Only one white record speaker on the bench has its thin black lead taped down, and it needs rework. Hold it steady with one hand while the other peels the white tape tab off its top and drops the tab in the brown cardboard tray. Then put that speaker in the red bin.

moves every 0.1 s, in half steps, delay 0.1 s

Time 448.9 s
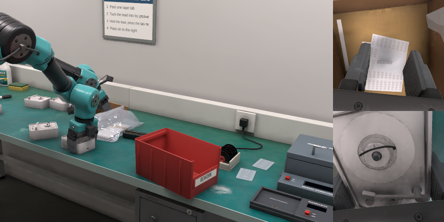C519 R426646568486598510562500579084 L437636655540587530560500420045

R502426499 L500434500
R501400502 L498414497
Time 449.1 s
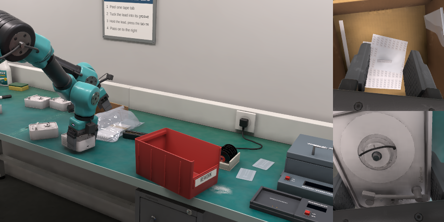C519 R426641568486598511562500579084 L437631655540586530560500420045

R501398502 L493418493
R508392498 L482418483
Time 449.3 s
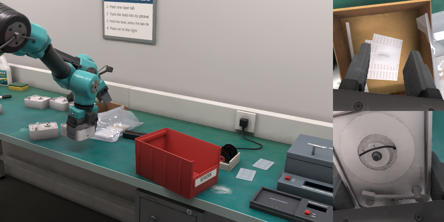C519 R426630568486598510562500579084 L437622654540586530560500420045

R518402491500498500500 L471428471
R525426487500488500500 L458436462
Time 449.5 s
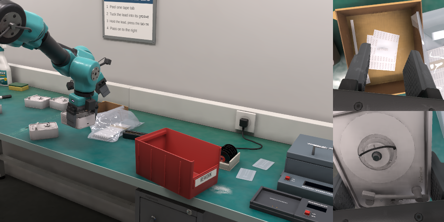C519 R427619568486598511561500579084 L434614652540586530560500420045

R528452485500476500500 L452444457
R531474486500468500500 L452456457
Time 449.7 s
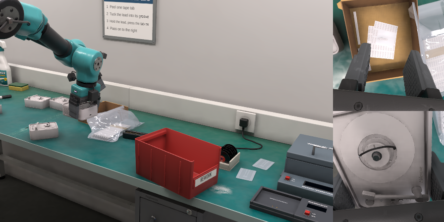C519 R429612566486599510559500581084 L431608649540586530560500420045

R533482485500464500500 L459464460
R534490484500462500500 L475480475
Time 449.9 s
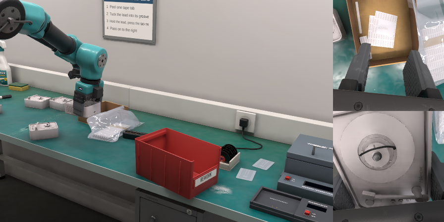C519 R433609564485599508545500589084 L424602643540586530560500420045

R538492481500462500500
R542498481500464500500
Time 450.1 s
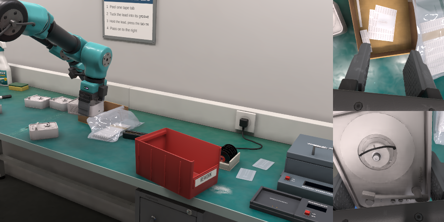C519 R436608563484599506535500594084 L422601641540586530560500420045

R544500480500464500500
R544500480500464500500
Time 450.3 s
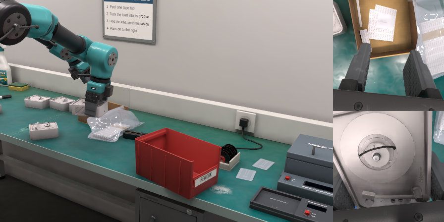C519 R442608561483598503519500598084 L423601641540586530560500420045

R543498478500464500500
R541498479500462500500
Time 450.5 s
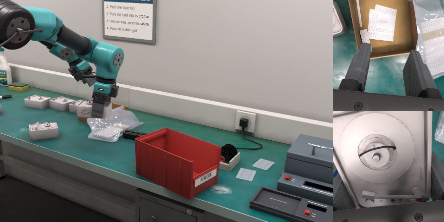C519 R447608558483598501505500600084 L422601641540587530560500420045

R541500479500462500500 L498500501
R541500479500464500500
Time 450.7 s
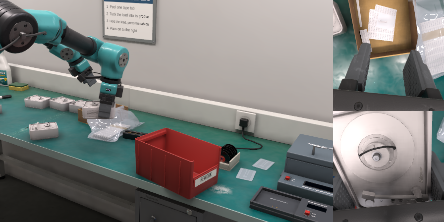C519 R451608556483598499490500600084 L423601641540587530560500420045

R539498479500464500500
R539500479499464498500
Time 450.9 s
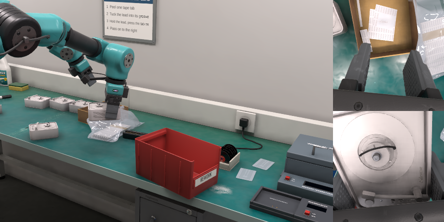C519 R456608554483598496477500597084 L422601641540587530560500420045

R537500480499464498500
R537500480500464500500
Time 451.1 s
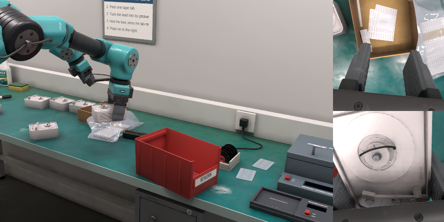C519 R460608552484599494464500593084 L422601641540587530560500420045

R539498479498464501500
R540500478498464501500
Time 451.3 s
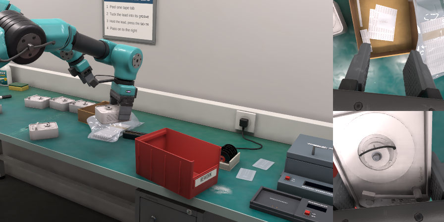C519 R464608550485599492451500587084 L422601641540587530560500420045

R539500479500462500500
R537498480500462500500
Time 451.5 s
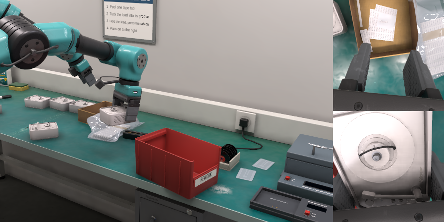C519 R468608547486598489440500580084 L422601641540587530560500420045

R537500480499464498500
R538500477499464498500
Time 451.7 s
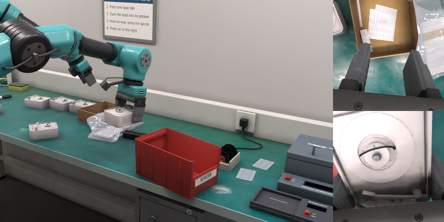C519 R472608545488598487429500570084 L422601641540587530560500420045

R536498475500464500500
R535498476500464500500
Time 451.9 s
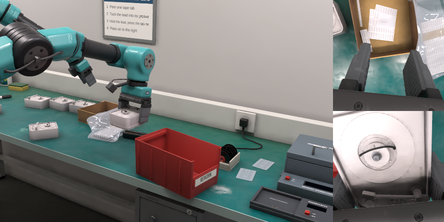C519 R476608543490598486420500560084 L422601641540587530560500420045

R538500477500464500500
R536500475500464500500
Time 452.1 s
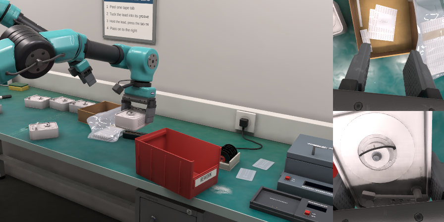C519 R480608540492598485412500548084 L422601641540587530560500420045

R535500476500462500500
R535498476499462498500
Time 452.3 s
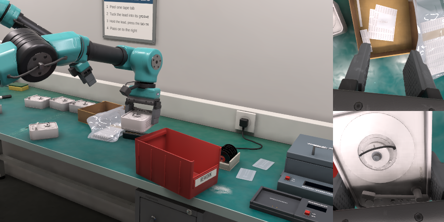C519 R484608537494598484406500535084 L422601641540587530560500420045

R535500476499464498500
R535498474500464500500
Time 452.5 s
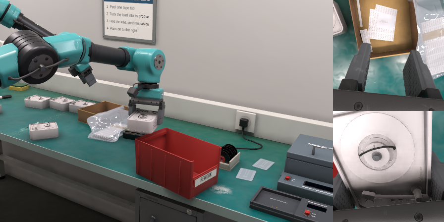C519 R488608535496598483402500522084 L422601641540587530560500420045

R534498475500464500500
R534500475500464500500
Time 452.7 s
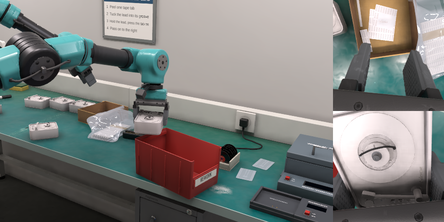C519 R492608532498598483400500508084 L422601641540587530560500420045

R535498474500464500500
R536498471500462500500
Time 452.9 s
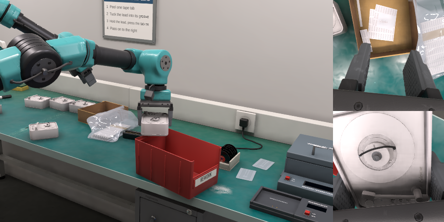C519 R496608530501598483400500494084 L422601641540587530560500420045

R536498471499464498500
R536500471499464498500
